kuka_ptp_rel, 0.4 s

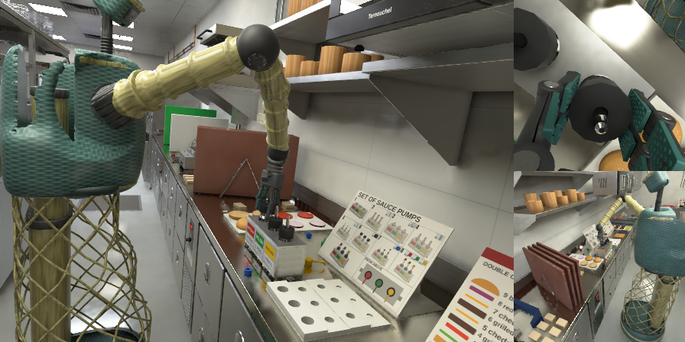R joints 129 48 24 116 -74 -55 -151, 607 -351 161, -12 -2 -99, -29 96 1, 52. Torso joints 834. Base. Camera -57 -1420 544, 48 86 -19, 88 -47 11

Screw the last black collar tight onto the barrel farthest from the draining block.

PTP_REL {A1 -1.67, A2 -0.18, A3 0.37, A4 -0.39, A5 -1.03, A6 0.81, A7 0.63}
GRIP(39.6)
